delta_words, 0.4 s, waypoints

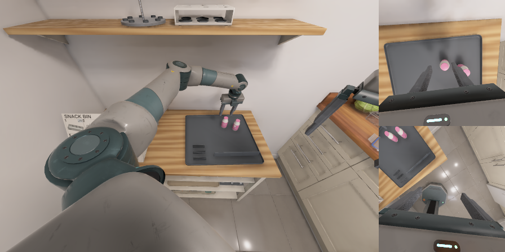R 386 267 182, 0 100 0, 71 0 -71, 128. L 253 587 665, -3 98 18, 100 1 8, 65. Base. Head 45 47. Camera 722, 0 73 68, 100 0 0

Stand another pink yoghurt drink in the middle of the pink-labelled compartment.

R left 1 up 1 tipaway 0 L right 9 down 84 near 2 tipright 1 E499500
